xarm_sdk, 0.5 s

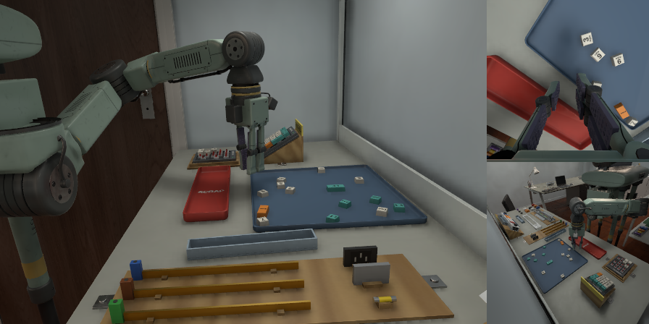R 616 156 63, 0 1 -100, 59 -80 -1, 25. Base. Camera 561 -579 288, 5 96 -29, 100 -7 -6
arm.set_servo_cartesian([615.5, 156.4, 62.8, -179.6, -0.2, 36.4])
arm.set_gripper_position(179)
base.move(0.0, 0.0, 0.0)

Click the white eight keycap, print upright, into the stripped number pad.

arm.set_servo_cartesian([637.3, 103.8, 46.4, -179.9, -0.1, 27.5])
base.move(0.1, 0.1, 0.0)
